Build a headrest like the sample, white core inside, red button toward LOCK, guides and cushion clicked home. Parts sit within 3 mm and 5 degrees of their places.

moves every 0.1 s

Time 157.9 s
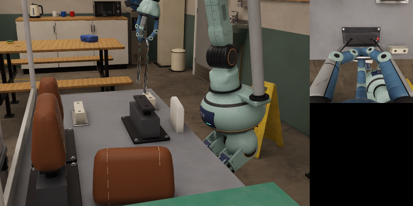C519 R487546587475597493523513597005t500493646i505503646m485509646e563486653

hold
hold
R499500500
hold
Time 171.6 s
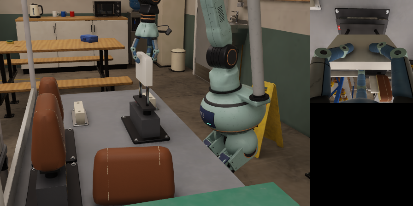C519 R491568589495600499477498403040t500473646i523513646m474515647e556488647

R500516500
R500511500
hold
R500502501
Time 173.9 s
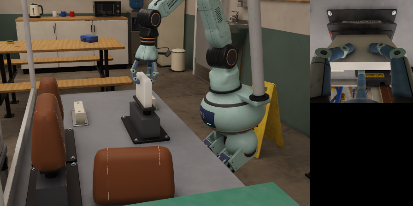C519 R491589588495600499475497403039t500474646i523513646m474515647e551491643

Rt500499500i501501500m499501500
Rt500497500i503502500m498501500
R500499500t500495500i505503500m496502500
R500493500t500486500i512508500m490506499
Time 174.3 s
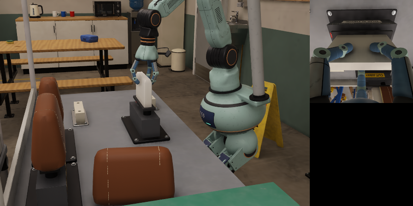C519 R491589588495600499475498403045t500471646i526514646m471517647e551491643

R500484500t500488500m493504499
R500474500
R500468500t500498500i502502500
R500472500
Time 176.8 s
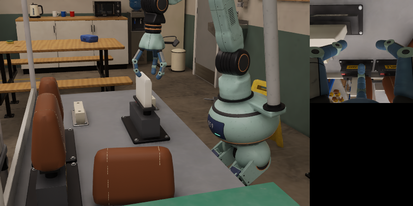C519 R497574552495600499475497403066t500459646i535521646m464521646e560489610

B508538500
R500500501 B508539500
B508539500
B507537499
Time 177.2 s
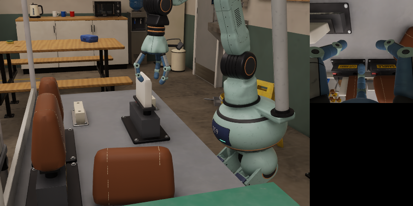C519 R500574535495600499475498403066t500459646i535521646m464521646e563489593

B507536499
B507534500
B507533500
B506530500
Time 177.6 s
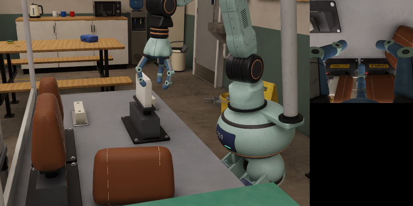C519 R502574520495600499475498403066t500459646i535521646m464521646e566489578

B506528500
B505525500
B505522500
B504518500
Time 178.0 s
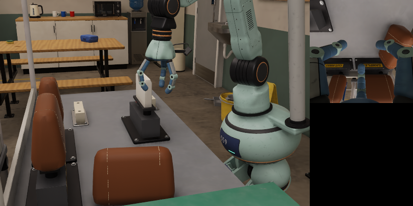C519 R504574509495600499475498403066t500459646i535521646m464521646e568489566

B503515500
B502512500
B501508500
hold
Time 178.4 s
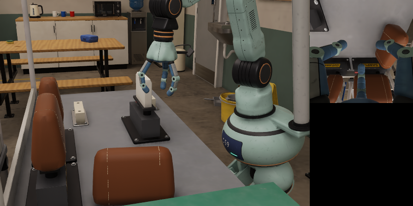C519 R505574503495600499475498403066t500459646i535521646m464521646e569489561

hold
R499500500t500498500i502501500m499501500
R498499495499497501500t500486500i512506500m489507500
R496499489498494503500t500475500i522512500m478512500
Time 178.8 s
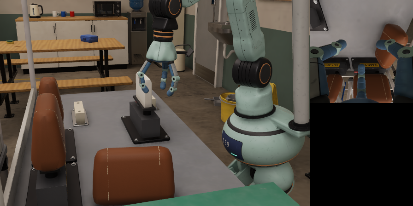C519 R504574503495600498476497403073t500455646i538522646m462523646e568489561

R494502484495490507500t500476500i522512500m479512500
R493507482491487512500i514508500
R493509481489484516500
R492510480488481519500
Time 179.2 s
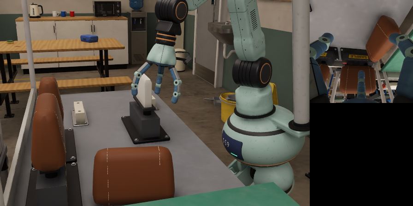C519 R501576495480597485496484401120t500432647i559534647m441534646e571488562

R492511479490479520500
R492512478493478520500
R491514476499476517500
R489515475505474513500
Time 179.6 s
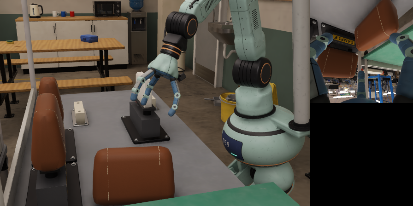C519 R497581485463587466534479408121t500431647i559534647m441534646e571488562

R488516474510473510500
R488516474512473508500
R489515476515476501500
R489514478519479494500
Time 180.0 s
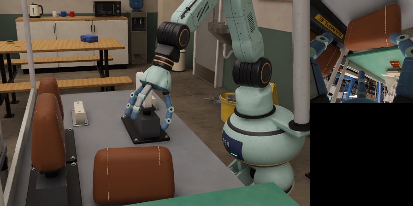C519 R492588474468589469568499427121t500431647i559534647m441534646e562493551

R489514479520481490500
R490514480520482487500
R491514481518484487500
R492513483514487489500
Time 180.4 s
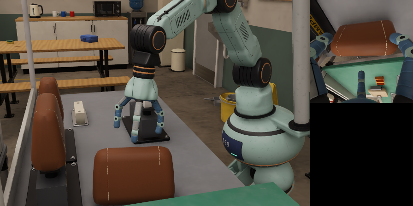C519 R488594465491599491586503449121t500431647i559534647m441534646e548509534

R494513487509490492500
R496512491505493495500
R498507496
R499502499501499500500
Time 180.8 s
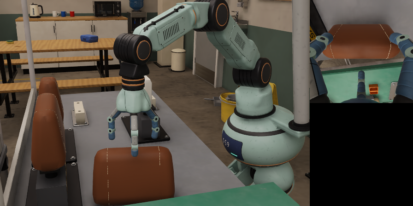C519 R486598461500600500591500459121t500431647i559534647m441534646e542520525

R499500500500500500500
hold
R500500500
R500501500
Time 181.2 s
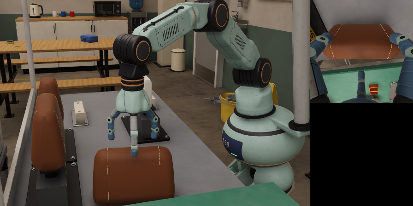C519 R486598461500600500591500459121t500431647i559534647m441534646e542520525

R500506501
R499513502
R499522502
R499530502
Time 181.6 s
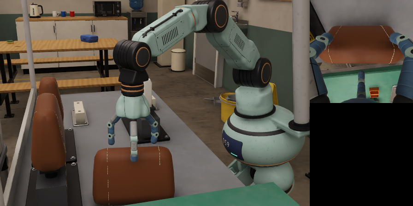C519 R486604462500600500591500459121t500431647i559534647m441534646e541521525

R499529502
R500526501
R500521500
R500516500
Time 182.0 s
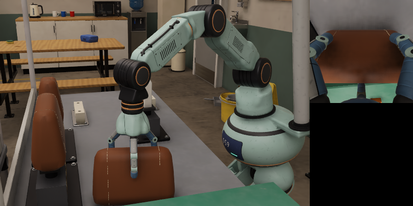C519 R486616462500600500591500459121t500431647i559534647m441534646e539524523

R500509500
hold
hold
hold
Rt500514500i490494500m511494500
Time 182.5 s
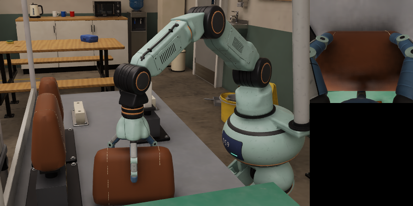C519 R486618462500600500591500459120t500432647i559534647m441534646e539525523

hold
Ri490494500m511494500
Rt500504500i490494500m511494500
Rt500502500i490494500m500499500
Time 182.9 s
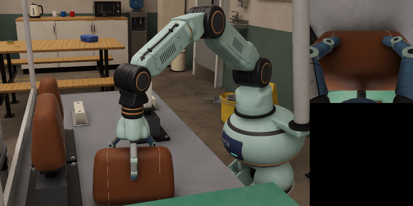C519 R486618462500600500591500459094t500445647i547526647m452528646e539525523

Rt500494500i489494500
Rt500491500i489495500
Ri489495500m500501500
Ri489495500
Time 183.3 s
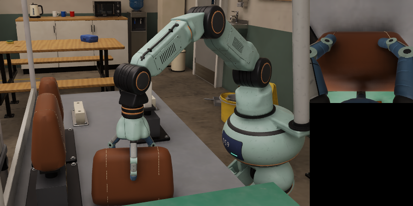C519 R486618462500600500591500459096t500437647i540522647m448528646e539525523

Rt500499500i489495500
Rt500508500i497499499m505499501
Rt500514500i491496497m513494500
Rt500518499i485493495m520490499
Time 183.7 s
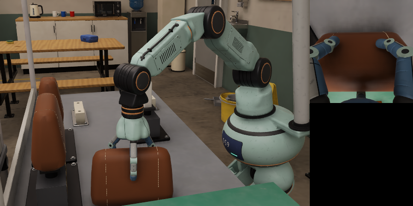C519 R486618462500600500591500459086t500447647i537519647m449528646e539525523

Rt500514499i483492495m521489499
Rt500513499i479492495m524489498
Rt500511499i477492495m525489497
R500496500
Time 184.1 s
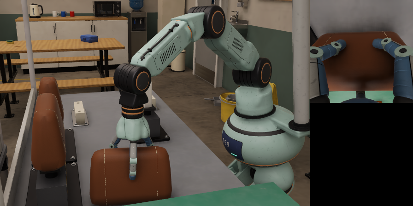C519 R486618462500600500591500459072t500459646i534513646m452523647e539525523

R500489501i479495494m525491496
R500479505500502500500t500504499i480498494
R501470514500504501500m525492496
R501463524500507500500
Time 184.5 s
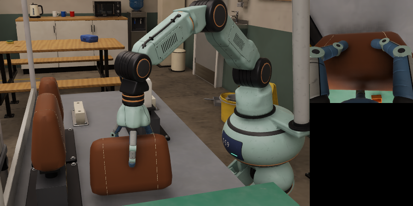C519 R486608466500600500590500455067t500462646i532511646m453522647e541520526

R501460533500509500500i480500494m525493496
R502461539500511500500i480500495m525493496
R503463542500513500500
R502465544500514500500i479501494m525494496
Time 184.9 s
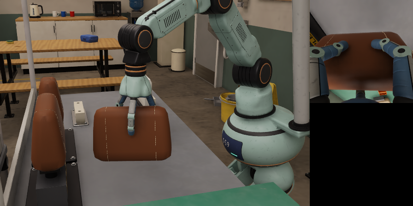C519 R487592483500600500580500440067t500462645i532512646m453522647e547507538

R502467545500515500500
R502468545500515499500
R502469546501516499500t500501500m524495497
R502470546501517500500
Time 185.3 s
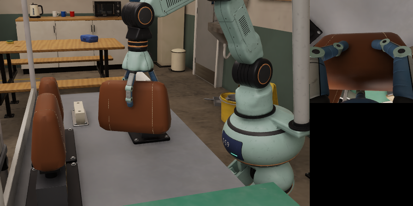C519 R488579503500600500564500423067t500462645i532513646m453523647e554497552

R503471547500518500500t499500500
R503472548500518500500i479500494m525495496
R502472548501518500500
R502473548501518500500
